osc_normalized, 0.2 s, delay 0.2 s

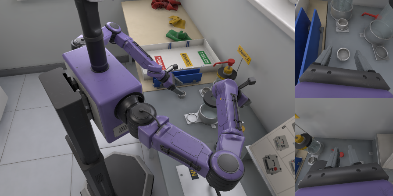R 574 -332 238, 75 -13 -64, -16 -99 0, 30. L 515 15 64, 62 -44 -66, -58 -81 0, 72. Base. Camera -161 -609 962, 39 55 -74, 82 -57 0

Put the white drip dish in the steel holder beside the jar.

[0.000, 0.000, 0.000, 0.000, 0.000, 0.000, 0.37, 0.000, 0.000, 0.000, 0.000, 0.000, 0.000, -0.53, 0.000, 0.000, 0.000]
